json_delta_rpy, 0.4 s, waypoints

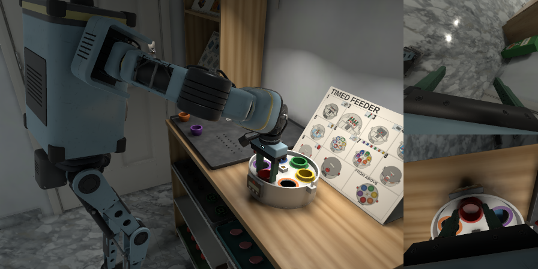R 325 -560 881, 0 -1 -100, 17 98 -1, 53. L -17 321 458, -62 17 -76, -26 87 41, 110. Base. Camera -340 -1046 1454, 56 68 -47, 77 -64 -1

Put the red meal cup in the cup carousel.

{"right": {"position": {"x": 0.0, "y": -0.1, "z": 0.0}, "grip": 0.62}, "left": {"position": {"x": 0.0, "y": 0.3, "z": -0.2}}, "base": {"forward": 0.0, "left": -0.1, "turn_left": 0.0}}
